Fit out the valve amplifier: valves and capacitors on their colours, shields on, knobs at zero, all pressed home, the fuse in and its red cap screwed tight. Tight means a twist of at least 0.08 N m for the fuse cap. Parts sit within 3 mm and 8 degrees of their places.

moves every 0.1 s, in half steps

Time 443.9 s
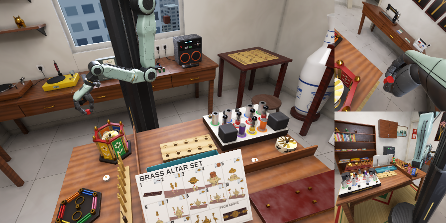C534 R367644472500600500409500460016t520537649i531572650m508571650r486552567e457621535

B492499560
R504502498 B492499563
B492499565
R501502497 B491499566
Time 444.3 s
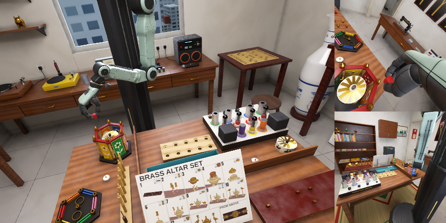C534 R382644459500600500418500442016t520537649i531572650m508571650r486552567e458621539

B491499567
B491499568
B491499568
B491499568
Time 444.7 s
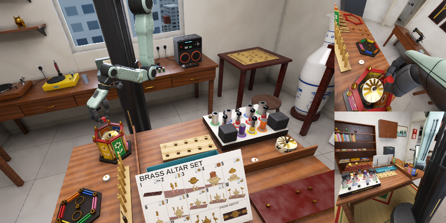C534 R400644448500600500432500426016t520537649i531572650m508571650r486552567e457621543

B492499566
B492499565
B492499564
B492499564
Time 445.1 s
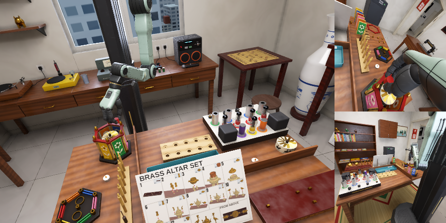C534 R417644444500600499446499416016t520537649i531572650m508571650r486552567e455621545

B492499560
Rt500515495i498490496m500494497 B492499555
B493499552
B494499548
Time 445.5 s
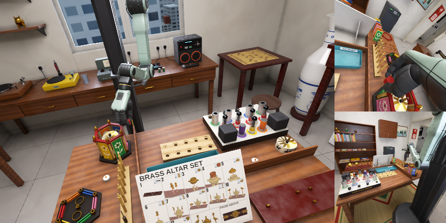C534 R436645439500600500465500406016t519537649i530571650m508571649r486552567e454621546

B495499545
B495499541
B495499536
B496499531
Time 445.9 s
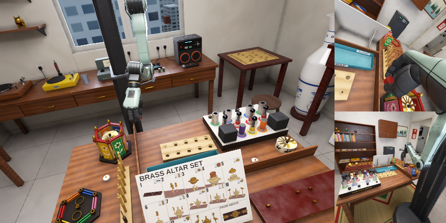C534 R449644441500600499477499403016t518537648i530571650m508571649r486552567e453621547

B497499526
R503502501 B497499522
R501502502 B498499517
B499499511
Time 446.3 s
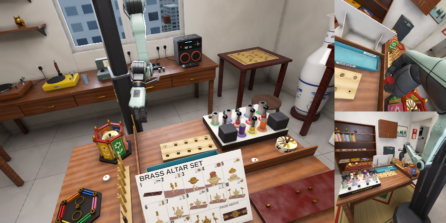C534 R456644442500600499484499401016t518537648i530571650m508571649r486552567e452621548

hold
R500504496 B502499501
B507499500
B514499500
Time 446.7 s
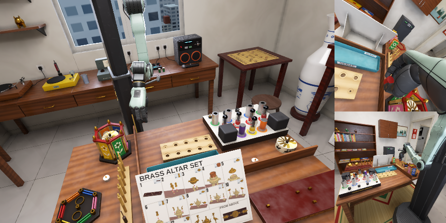C534 R456644442500600500484500401016t518537648i530571650m508571649r486552567e453621549

B520499502
Rt502516496i499491497 B526499505
B532500506
B537500507
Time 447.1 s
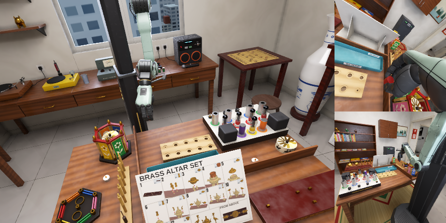C534 R465644446500600500483500401016t519537648i531571650m508571649r486552567e463621553

B542500505
B546500504
B550501504
B554501504
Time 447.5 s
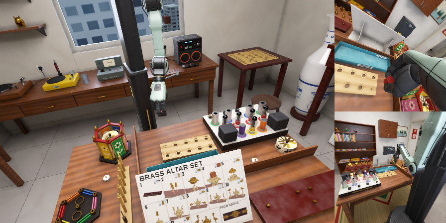C534 R484644454500600500483500402016t519537649i531571650m508572649r486552567e482621561

B557501501
B560501500
B561501500
B563501498
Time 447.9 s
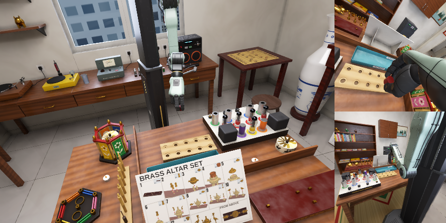C534 R509644464500600500482500402016t519537649i531571650m508571649r486552567e507621571

Rt503516496 B563501497
B563501496
B562501496
B561501495
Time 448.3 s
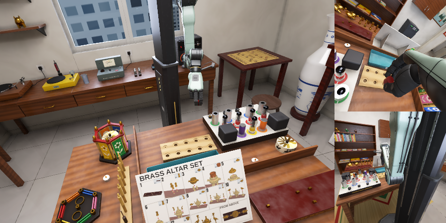C534 R535644473500600500481500402016t519537649i531571650m508571649r486552567e532621583

B558501494
B556501494
B553501494
B549501494
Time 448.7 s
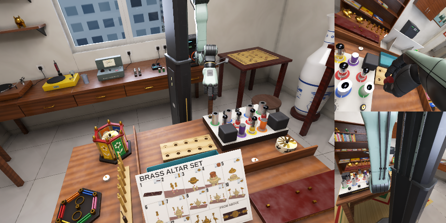C534 R556644483500600499480499402016t519537649i531571650m508571649r486552567e556621592

B545500495
B540500495
B535501497
B529501498
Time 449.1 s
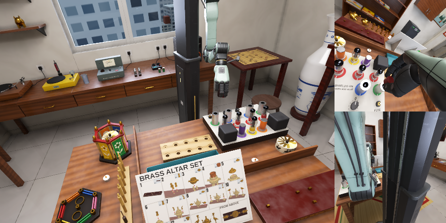C534 R572644489500600500479500402016t520537649i531571650m508571649r486552567e573621598

B523501497
B517501498
B511501499
B505501500
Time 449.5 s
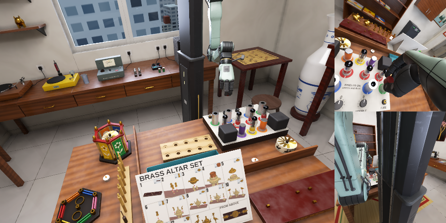C534 R579644492500600500478499402016t520537649i531571650m508571649r486552567e581621601

hold
hold
R492510502500506500500 B500500500
R484522504500514500500
